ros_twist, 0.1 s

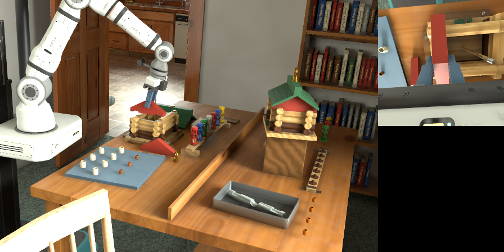R 479 152 164, -25 4 -97, 13 99 0, 23. Base. Camera 1018 -1492 654, -21 93 -32, 97 24 6

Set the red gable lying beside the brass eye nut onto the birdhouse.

twist: {linear: {x: -0.001, y: 0.002, z: -0.083}, angular: {x: 0.00, y: 0.00, z: 0.00}}
gripper: {position: 0.000}
cmd_vel: {linear: {x: 0.000, y: 0.000}, angular: {z: 0.00}}
